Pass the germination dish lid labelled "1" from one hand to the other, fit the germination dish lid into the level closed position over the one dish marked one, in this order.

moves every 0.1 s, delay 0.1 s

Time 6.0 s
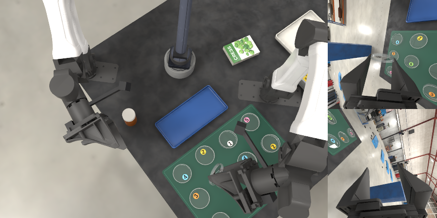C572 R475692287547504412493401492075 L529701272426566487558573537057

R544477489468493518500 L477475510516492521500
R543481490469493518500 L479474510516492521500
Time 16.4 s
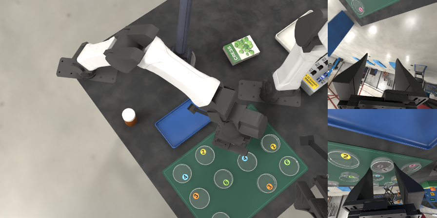C572 R550738303538590478541505591066 L582689251483578440598518495075

hold
R495510502502500503500
R499487500500501498500
R502465499497503492500
R502446500494504485500
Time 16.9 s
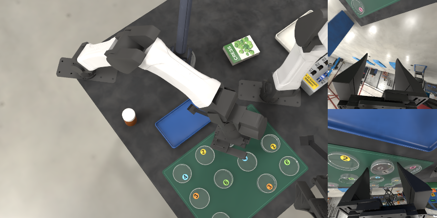C572 R550739303538590478541505591074 L582689251483578439598518495075

R497427503490506477500
R490412507487507471500
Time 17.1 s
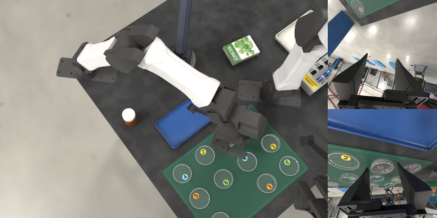C572 R549736303539589477542505591074 L582689251483578439598518495075

R484417510487507472500
R480436513490506478500
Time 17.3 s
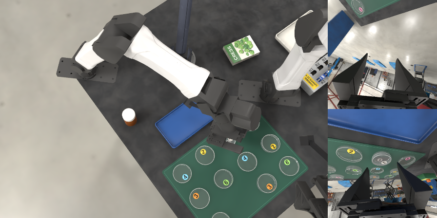C572 R547726305547584472545504589074 L582689251483578439598518495075

R483461512493504486500
R488484509
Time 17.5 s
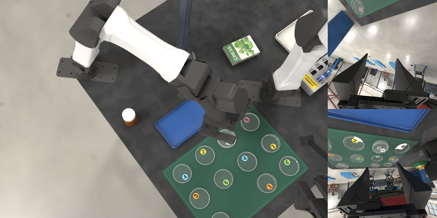C572 R543714307557575466548504588074 L582689251483578439598518495075

hold
hold
